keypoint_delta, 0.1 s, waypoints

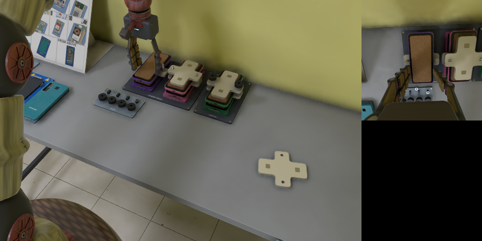R -127 674 873, 0 100 0, 90 0 -43, 67. Base. Camera 744, -2 73 68, 100 2 0

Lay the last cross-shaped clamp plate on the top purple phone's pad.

R511480490498500500498500500 B501500500
